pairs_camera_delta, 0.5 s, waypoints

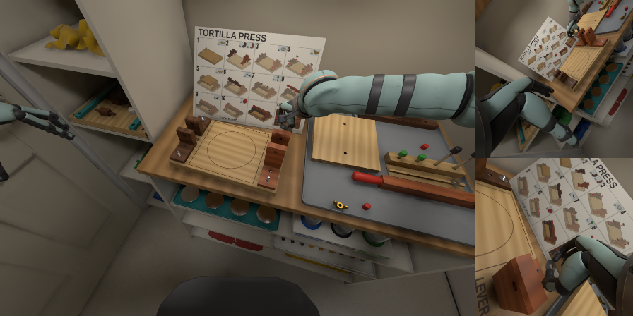R 143 -96 582, 1 61 79, -19 -78 60, 9, tips 14 24 91, 15 53 91, 5 38 54. L -322 -8 302, 0 61 80, -51 69 -52, 81, tips 13 10 103, 18 -89 104, 3 -90 105. Base. Camera 498, 0 -61 -80

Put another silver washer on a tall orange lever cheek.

R: position x=-1 y=+16 z=+24 grip=-9 thumb thumb_x=+1 thumb_y=+9 thumb_z=-4 index index_x=+1 index_y=-8 index_z=-3 middle middle_x=+0 middle_y=+0 middle_z=-1 | L: position x=+0 y=+0 z=+0 rotation rx=+0.0 ry=-0.1 rz=+0.1 | base forward=+0 left=+0 turn_left=+0.0
